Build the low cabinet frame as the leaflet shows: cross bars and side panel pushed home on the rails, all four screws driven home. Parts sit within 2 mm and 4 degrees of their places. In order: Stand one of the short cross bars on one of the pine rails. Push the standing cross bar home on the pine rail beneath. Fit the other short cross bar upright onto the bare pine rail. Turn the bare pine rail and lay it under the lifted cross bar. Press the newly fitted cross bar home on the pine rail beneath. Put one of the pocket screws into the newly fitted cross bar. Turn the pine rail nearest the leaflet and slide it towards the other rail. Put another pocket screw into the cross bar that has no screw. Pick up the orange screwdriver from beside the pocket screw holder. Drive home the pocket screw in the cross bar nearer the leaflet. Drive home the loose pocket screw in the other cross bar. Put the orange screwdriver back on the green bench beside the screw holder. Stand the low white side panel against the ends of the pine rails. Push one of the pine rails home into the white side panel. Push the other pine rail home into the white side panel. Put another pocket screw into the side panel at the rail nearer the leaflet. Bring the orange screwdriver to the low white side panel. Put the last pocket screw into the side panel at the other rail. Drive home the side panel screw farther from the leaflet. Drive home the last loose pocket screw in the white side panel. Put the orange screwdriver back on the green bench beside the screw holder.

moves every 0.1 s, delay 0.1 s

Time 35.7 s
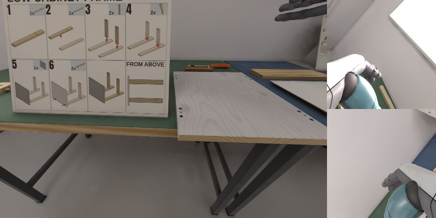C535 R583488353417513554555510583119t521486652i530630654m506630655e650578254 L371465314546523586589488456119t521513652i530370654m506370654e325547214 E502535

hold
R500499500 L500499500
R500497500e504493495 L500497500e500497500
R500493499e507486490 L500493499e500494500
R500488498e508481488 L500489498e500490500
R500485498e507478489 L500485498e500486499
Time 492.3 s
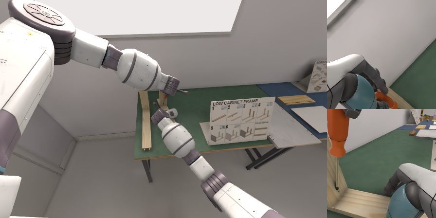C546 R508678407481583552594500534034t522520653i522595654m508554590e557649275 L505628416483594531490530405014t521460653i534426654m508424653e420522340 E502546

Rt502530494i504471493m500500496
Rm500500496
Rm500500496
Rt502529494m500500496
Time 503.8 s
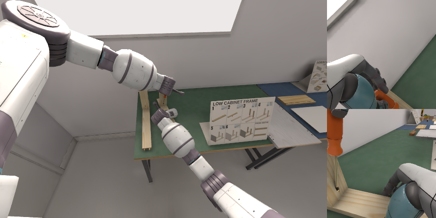C546 R508678407481583552594500534034t522520653i522594654m509555579e557648275 L504628419484593534477530408011t521457652i535425654m508427652e416522339 E502546

L500502500501486496500t503475490i497514495m500510496e500521503
L501500499502480494500
L502497499502483495500
L502493497501489497500
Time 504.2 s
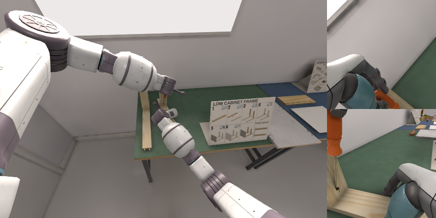C546 R508678407481583552594500534034t522520653i522594654m509555579e558648275 L504628418484593534486532406011t521457652i535425654m508427653e415527339 E502546

L502490496501490497500
L501487493502480493500t502482493i497511496m501508497
L501487490504467487500t502483494m501507497e523504506
L500490491505455483500e531513508
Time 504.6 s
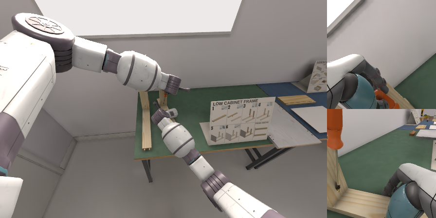C546 R508678407481583552594500534034t522520653i522594654m509555579e558648275 L504624417484593533507534406011t522457652i535425654m508426653e418528340 E502546

L498493493506448480500t502479493i496512496m500508497e533523508
L495497496505445479500t502477491i496514495m500510496e531533507
L494499498504444479500t502475491i496515495e528536505
L493502499503444479500t502474490i497516495m500511496e526533504
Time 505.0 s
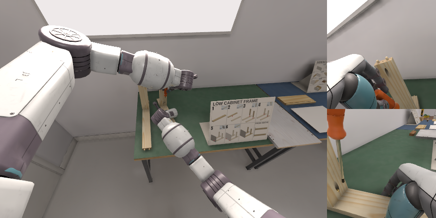C546 R508678407481583552594500534034t522520653i522594654m509555579e557648275 L503620414490595531572529436011t522457652i535424655m508427653e428536343 E502546

L494503499503444479500e527512503
L495501499502445479500e523503502
L496498500502445479500e514509501
L495500499501445479500
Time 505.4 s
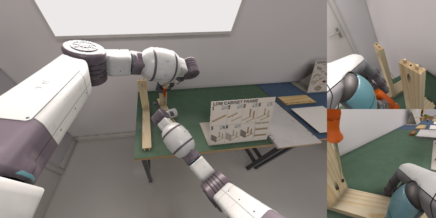C546 R508677407481583552594500534034t522520653i522594654m509555579e557648275 L501621413496595530600502507011t522457652i536424655m508427653e437543344 E502546

L494503500500445479500
L495501501500445479500
L497500501500445479500
L498500500500445479500
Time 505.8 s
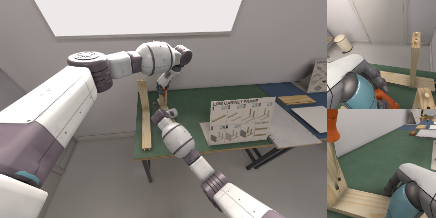C546 R508677407481583552594500534034t522520653i522594654m509555579e557648274 L500620413501595531564476572011t522457652i536425655m508427653e436552343 E502546

L499500500500445479500
L499501500500445480500
L500501500500446480500
L502500501501446480500
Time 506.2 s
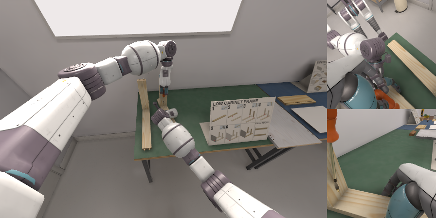C546 R508677407481583552594500535034t522520653i522594654m509555579e557648275 L500621413502594534489467594011t522457652i536424655m508427653e425560341 E502546

L503499501501446481500
L504499501502446482500
L505500500502447482500
L505500500503450483500
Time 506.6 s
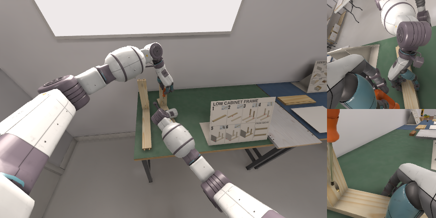C546 R508677407481583552594500535034t522521653i522594654m509555579e558648275 L502621413498593536422476558011t522457652i536424655m508427653e406569334 E502546

Rt501529494 L506500500503453484500e471530477
L506500502504458487500e484537479
L507503504504465490500
L505504507503476493500
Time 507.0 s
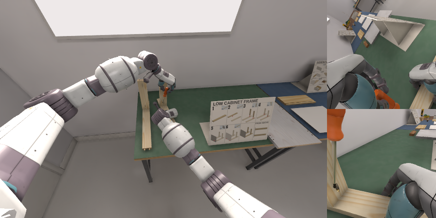C546 R508677407481583552594500534034t522521653i522594654m509555579e558648275 L504621414492593536400493496011t522457652i536424655m508427653e395580327 E502546

L501508509502488496500
L498511508
L497511507t501480493i496513495m500509496
L499507504t501483494i496511496m500507497
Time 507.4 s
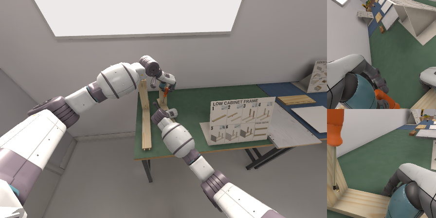C546 R508677407481583552594500534034t522520653i522594654m509555579e557648275 L504624417489593536404499474011t522457652i536424655m508427653e395585325 E502546

L499503502
hold
hold
L497500496502501498500
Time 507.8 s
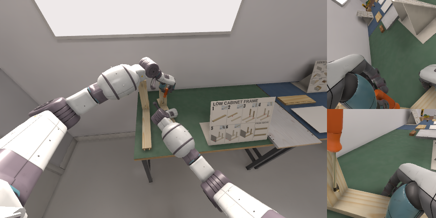C546 R508677407481583552594500534034t522520653i522594654m509555579e557648275 L504626418490593536403499474012t523457652i535424655m508427653e395586324 E502546

L495499492503502496500
L498500494503501496500
L503500500
L506501503
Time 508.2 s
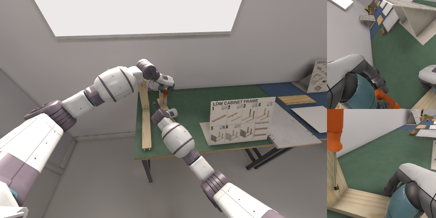C546 R508677407481583552594500534034t522521653i522594654m509555579e558648275 L503625416494592539403504476012t523457652i535424655m508427653e392587322 E502546

L503500503
hold
hold
hold
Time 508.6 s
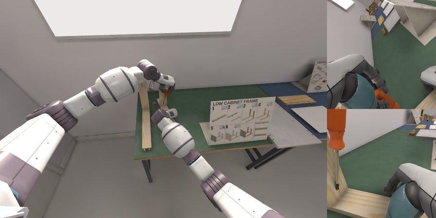C546 R508677407481583552594500534034t522520653i522594654m509555579e557648275 L504625416494592539403504475012t523457652i535424655m508427653e393588322 E502546

L499503503499500500500
L498505505
L498506505499500500500
L499505502
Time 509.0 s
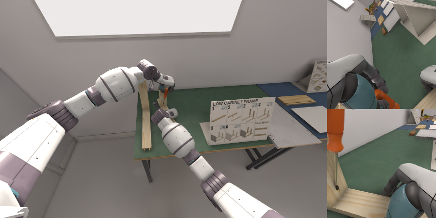C546 R508677407481583552594500534034t522520653i522594654m509555579e557648275 L503627417494592538403504475012t523457652i535424655m508427653e393588322 E502546

L500504501
L500504501500501500500
L500504502499505501500t499483494
L499505502499510503500t500481494i497513496
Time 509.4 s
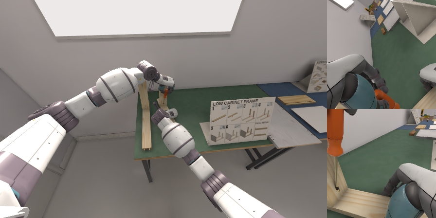C546 R508677407481583552594500534034t522520653i522594654m509555579e557648275 L503628418494592538403504476011t523457652i535424655m508427653e394589322 E502546

L499505502498517506500t500478492i497514495m501509496
L499506502497523508500t500476491i497515495m500510496
L499506503495531511500t501474490i497516495m500511496
L498505504495536513500
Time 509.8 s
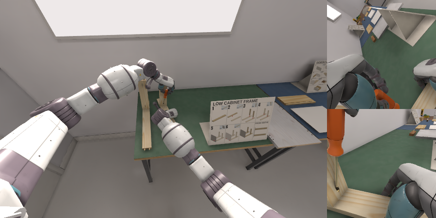C546 R508678408481583552594500534034t522520653i522594654m509555579e557648275 L504628419496593537400497497011t522457652i535424655m508427653e397586326 E502546

L499504504494539514500
L500505503494540515500
L500505503494540515500
L500505504495540515500t497475490i496517494m501509496
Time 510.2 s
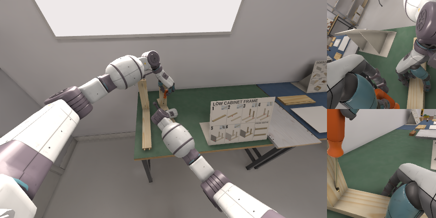C546 R508678407481583552594500534034t522520653i522594654m509555579e557648275 L503628419498594533414482547010t525456652i535424655m507428653e411578334 E502546

L500505504495540515500
L500505503495541516500
L500505503495541516500
L501506503495540516500t495476490
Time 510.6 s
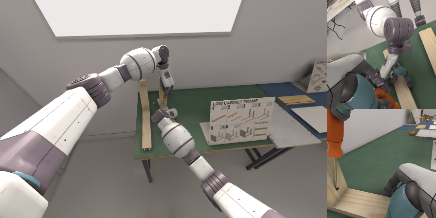C546 R508678408481583552594500534034t522520653i522594654m509555579e557648275 L503628419498596528456474586010t526456652i535423655m508428653e431568341 E502546

L501506503495540516500
L501506503496540516500
L501506503496541516500e541484500
L500506503496541515500t494476491e532485499
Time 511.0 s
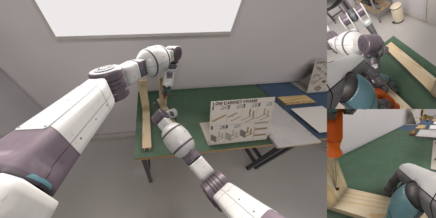C546 R508678408481583552594500534034t522520653i522594654m509555579e557648275 L503628419494597525513476596010t526456652i535423655m508428653e451560343 E502546

L499506503496541515500e521488499
L500506502496541515500e512485500
L501507501496541515500e505483502
L500507502496541514500t493476490m500508497
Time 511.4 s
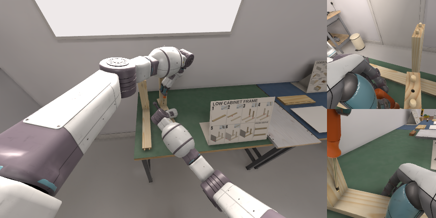C546 R508678408481583552594500534034t522520653i522594654m509555579e557648275 L504628419489596524566489574010t526456652i535423655m508428652e460554343 E502546

L499507502495541514500
L499506502495541514500
L500507501495541513500
L500507501496541513500t492476491
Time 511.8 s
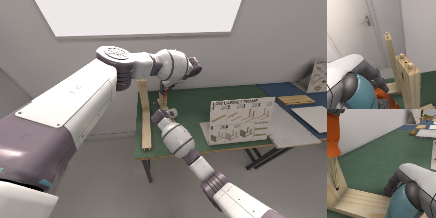C546 R508678407481583552594500534034t522520653i522594654m509555579e557649275 L504628419484595526596508528010t526456652i535423655m508428653e457546344 E502546

L500507500495541513500
L500507500495542513500e475482501
L499507501495542512500
L498507500495542512500e466486499
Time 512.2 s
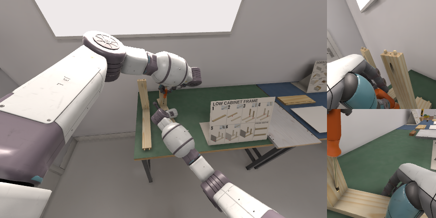C546 R508678407481583552594500534034t522520653i522594654m509555579e557648275 L504628419482594530593526473010t525456652i535423655m508428653e450538345 E502546

L498507500494541512500t491476490e460494498
L499507500494541512500e458494497
L499507501495542512500e461486496
L498507500495542512500
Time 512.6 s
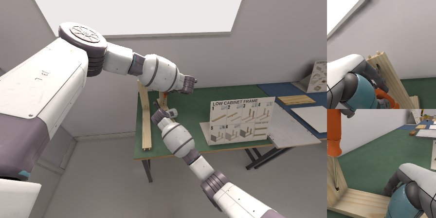C546 R508678408481583552594500534034t522520653i522594654m509555579e557648275 L504628419483593532559536428010t525456652i535423655m508428653e436533344 E502546

L498507500494542512500
Rt500529494 L498506500494542512500
L498506500493542512500e464483490
L498506500493539511500t490476490i497516494e457500490
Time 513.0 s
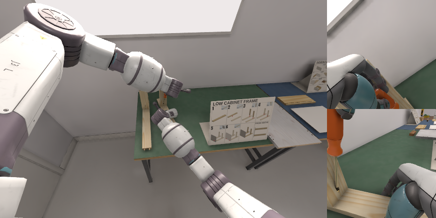C546 R508677407481583552594500534034t522520653i522594654m509555579e557648275 L504628419485592535504536407010t525456652i535423655m508428653e424523341 E502546

L497506500496526507500e465510493
L497506500498512502500e481510496
Le494505499
hold
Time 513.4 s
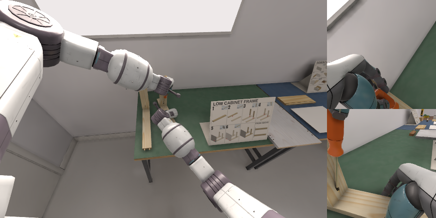C546 R508677407481583552594500534034t522520653i522594654m509555579e558649275 L504628418487592536467530411010t524456652i536424655m508428653e412522338 E502546

hold
L499505499500490496500
L498503499502480493500
L500502498502478493500
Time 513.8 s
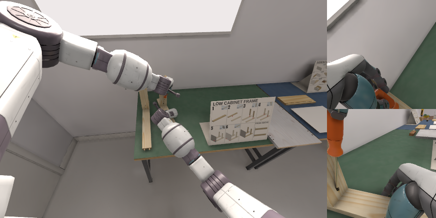C546 R508677407481583552594500534034t522520653i522594654m509555579e557648275 L503628418487593536471531409010t523456652i536425655m508427653e412523338 E502546

L501499498502483495500
L502494497501489497500i496512496m501512496
L502489495501491497500
L501486490502484493500t502480493i496509497
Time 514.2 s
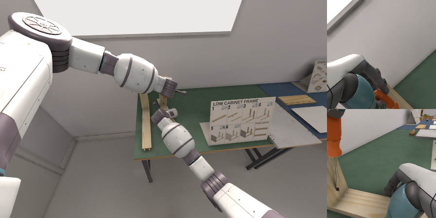C546 R508677407481583552594501534034t522520653i522594654m509555579e557648274 L503627417486592535497535406010t515456651i536427654m508424654e415527339 E502546

L499487484503473487500t503486495i497506498m500510496
L497491483504460480500t504485495i497507498m500511496
L494495486505450476500t505481493i497509496m500513494
L491500491504445474500t506478492i496511496m500515493
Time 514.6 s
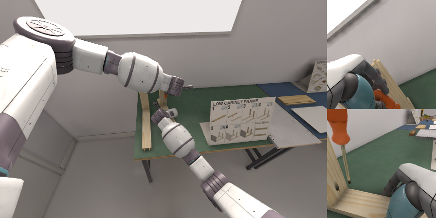C546 R508677407481583552594500534034t521520653i522594654m509555579e557648275 L503622412491593535535536413010t514456651i536427654m508423655e417531341 E502546

L489502494503445474500t506477491m500516493e521527505
L488503497501445474500t506476491e521512504
L490502498499445474500t506476491i496512496m500514494e520498503
L491502498497445474500e511507502
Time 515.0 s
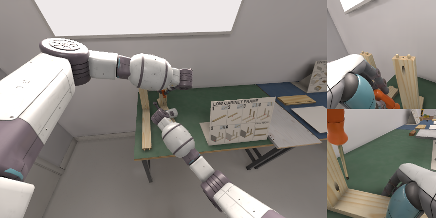C546 R508677407481583552594501534034t521520653i522594654m509555579e557648275 L499622409500593536593513465010t516455651i536426654m508424654e424541342 E502546

L492501499496445474500t507477491i496513495e501520500
L492503499495445474500m499515493e494529498
L492501501494446475500
L494501501494446475500
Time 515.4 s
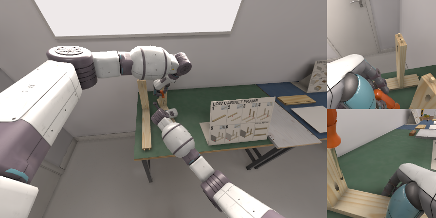C546 R508677407480583552594501534034t521520653i522594654m509555579e557648275 L496622409508593535589478539010t517455651i536426655m508424654e425547342 E502546

L496501501493446476500t507477491i496514495
L498501502493447477500
L499499503493447478500
L501500502493446479500
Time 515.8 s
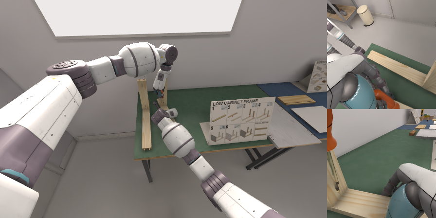C546 R508678407480583552594501534034t521520653i522594654m509555579e557648275 L495622409512593535529463588010t519456652i536425655m507426654e419557340 E502546

L502499502493446479500
L504499502494446480500
L505498503495446481500t506476491i496516494m501513494
L508498503495447483500
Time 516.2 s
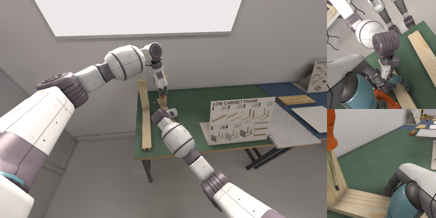C546 R508678407480583552594501534034t521521653i522594654m509555579e557648275 L497622410510593536452473583010t520456652i536425655m507426653e407567335 E502546

L509498502496449484500
L510499502498452486500t504475490
L510499502500456488500
L511500503501460490500e485515487
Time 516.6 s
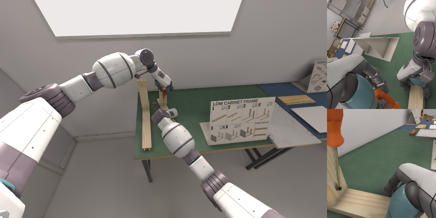C546 R508678407480583552594501534034t521521653i522594654m509555579e557648275 L500621411502594535405490531010t521456652i536425655m508426653e394573328 E502546

L512501505501463493500e496519492
L511506508501469495500
L506508512501482497500
L500510511
